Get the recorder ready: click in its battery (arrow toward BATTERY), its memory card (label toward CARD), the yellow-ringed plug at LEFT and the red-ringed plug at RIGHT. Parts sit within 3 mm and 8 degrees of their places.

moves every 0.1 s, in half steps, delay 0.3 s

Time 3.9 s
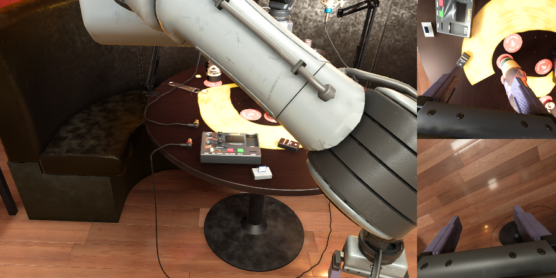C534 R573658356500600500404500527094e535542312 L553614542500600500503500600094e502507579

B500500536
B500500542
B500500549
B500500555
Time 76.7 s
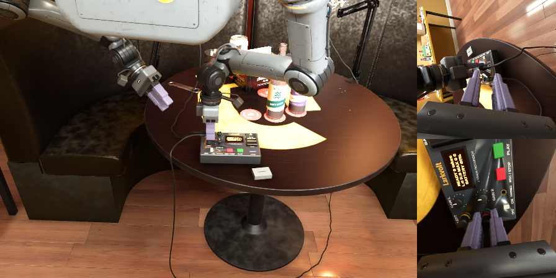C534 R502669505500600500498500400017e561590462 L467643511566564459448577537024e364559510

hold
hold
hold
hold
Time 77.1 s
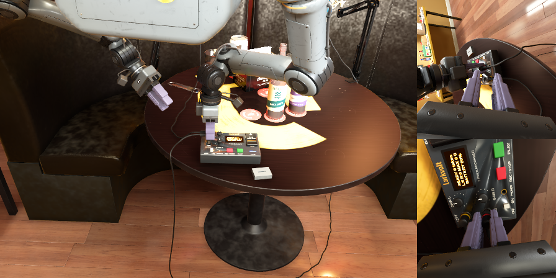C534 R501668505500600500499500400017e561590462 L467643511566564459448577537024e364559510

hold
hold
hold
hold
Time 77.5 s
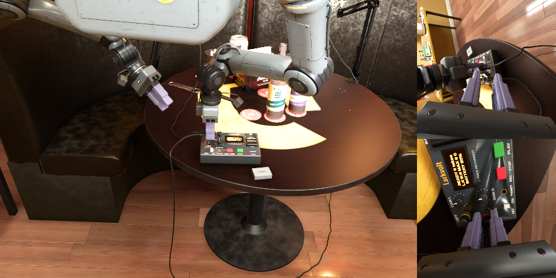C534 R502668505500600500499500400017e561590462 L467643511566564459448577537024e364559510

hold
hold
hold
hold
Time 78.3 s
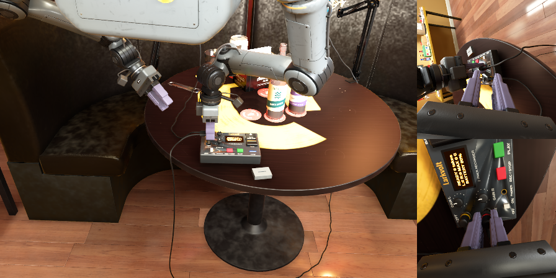C534 R501669505500600500499500400017e561590462 L467643511566564459448577537024e364559510

R498504501
R498504501
R500504500
R500506500
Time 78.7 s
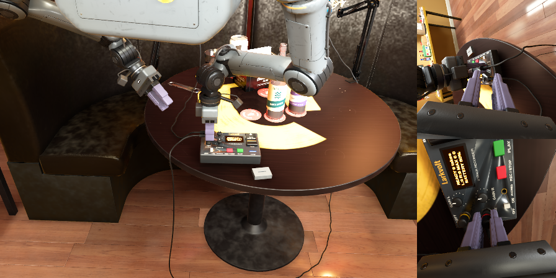C534 R501669505500600500499500400017e561590462 L467643511566564459448577537024e364559510

R500506500
R500504500
hold
hold
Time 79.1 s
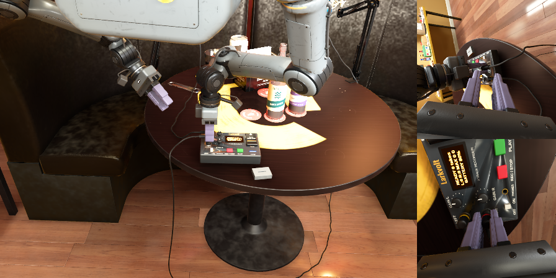C534 R501670505500600500499500400017e561590462 L467643511566564459448577537024e364559510

R499508498
R501512497
R501516497
R500518500
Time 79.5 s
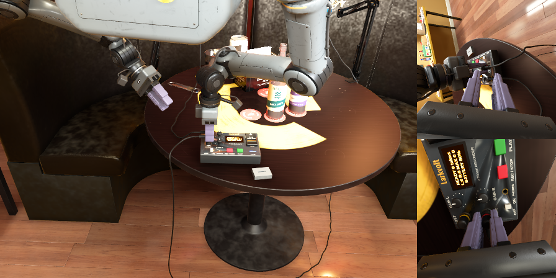C534 R501671505500600500499500400017e561590462 L467643511566564459448577537024e364559510

R499516498
R501520497
R501524497
R501528497
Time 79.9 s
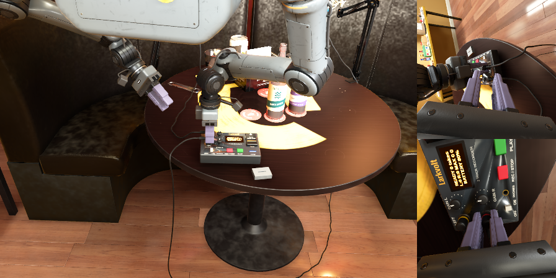C534 R501672505500600500499500400017e561590462 L467643511566564459448577537024e364559510

hold
hold
hold
R499510498
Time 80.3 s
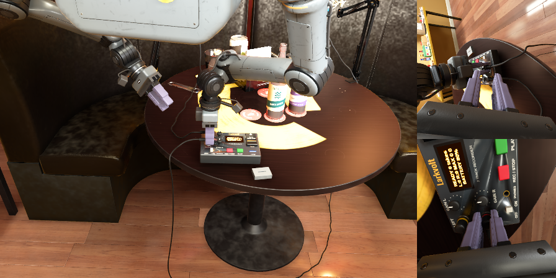C534 R501673505500600500499500400017e561590461 L467644511566564459448577537024e364559510

R500502500502500499512
R500500500
hold
hold
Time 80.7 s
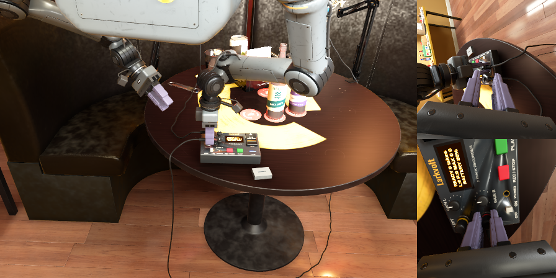C534 R501673505500600500499500400017e561590461 L467644511566564459448577537024e364559510

hold
hold
hold
hold
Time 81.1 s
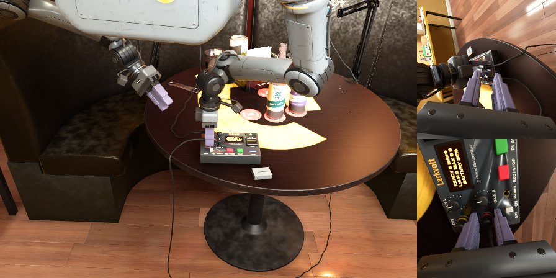C534 R501673505500600500499500400029e561590461 L467643511566564459448577537024e364559510

R500490500
R502478499
R508458499e506494511
R515440501500500500531e526474538
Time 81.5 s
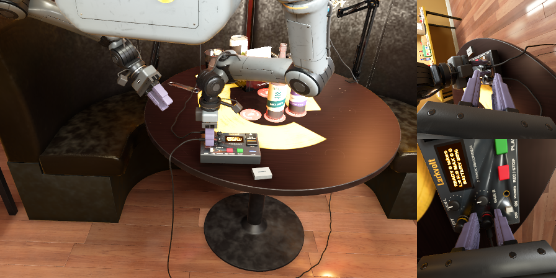C534 R501673505500600500499500400029e561590461 L467643511566564459448577537024e364559510

R527432504e556436576 L501500502
R538432500e568414587
R537448498e552428560
R524466496e531454534
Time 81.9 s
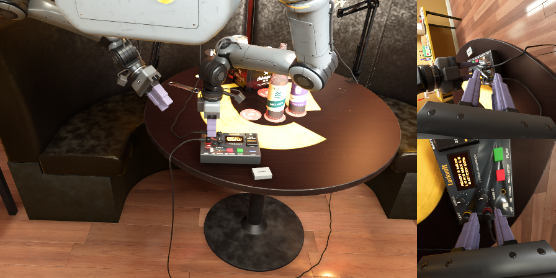C534 R503663505499600501499501400029e564587465 L466643511566564459448577537024e364559510

R511484496e514476516
R504496499497500499500
hold
R500500500
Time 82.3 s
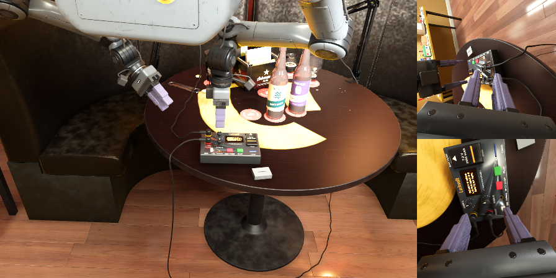C534 R509652505500600501499501400060e576573478 L467643512566564459448577537024e364560510

hold
hold
hold
hold
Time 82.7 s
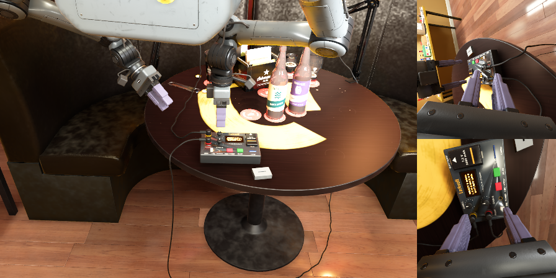C534 R510652505500600500499500400060e576572479 L467643512566564459448577537024e364559510

hold
hold
hold
hold
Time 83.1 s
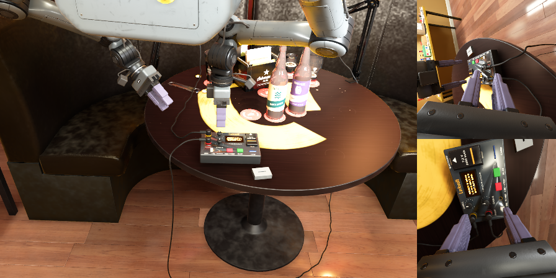C534 R510652505500600500499500400060e576572479 L467643512566564459448577537024e364559510

hold
hold
hold
hold
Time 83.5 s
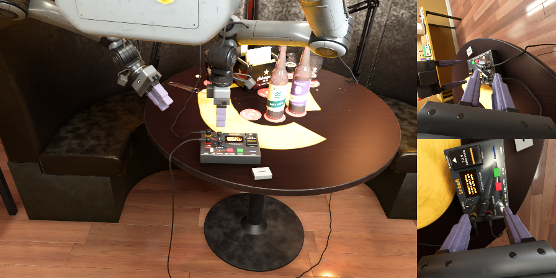C534 R510652505500600500499500400060e576572479 L467643512566564459448577537024e364559510

hold
hold
hold
hold
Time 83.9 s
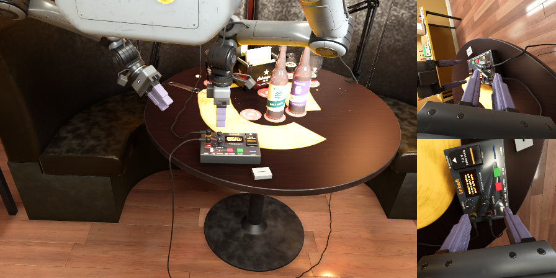C534 R510652505500600500499500400060e576572479 L467643512566564459448577537024e364559510

done
